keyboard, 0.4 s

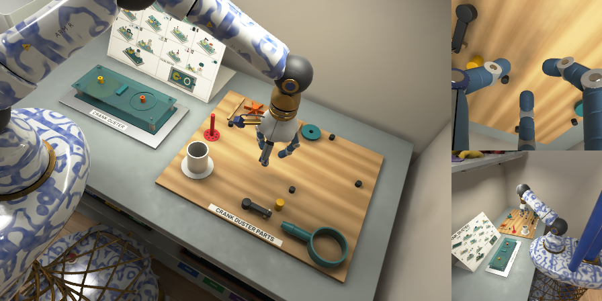R 159 666 510, 0 100 1, 46 -1 89, 41, tips 0 -29 147, 24 14 147, -24 14 146. Base. Camera 785, 6 79 61, 100 -7 0

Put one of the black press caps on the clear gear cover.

> d64 f41 s36 k1
